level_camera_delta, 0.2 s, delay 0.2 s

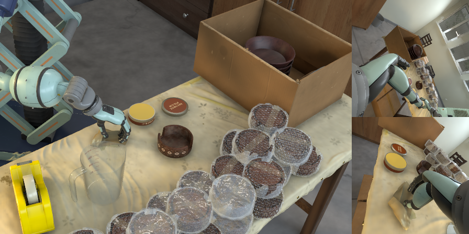R -107 1039 1084, 0 100 0, 99 0 17, 28, tips 17 29 125, 21 71 125, 4 72 126, -12 72 122. L -65 698 1681, -2 12 -99, -92 -39 -3, 96, tips 15 12 123, 21 -106 124, 4 -106 125, -13 -107 122. Camera 1061, 6 66 75, 100 -9 0

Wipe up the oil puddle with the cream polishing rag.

R500510500500500500499t500500500i500500500m500500500r500500500 L500500500
